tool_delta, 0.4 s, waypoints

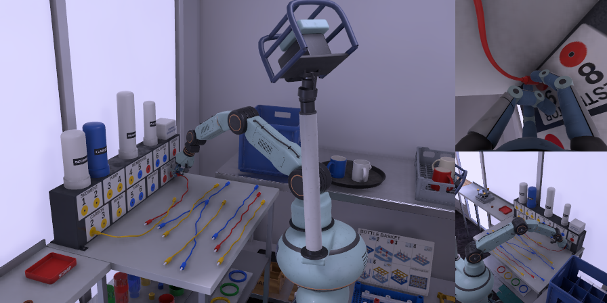R -231 849 2099, -40 86 32, -84 -48 23, 19, tips 0 29 102, 12 1 145, -12 1 145. Base. Camera 889, 1 33 94, 100 -2 0

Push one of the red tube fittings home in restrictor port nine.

R501503502500500500485t500500500i481497489m519498490 B500500500
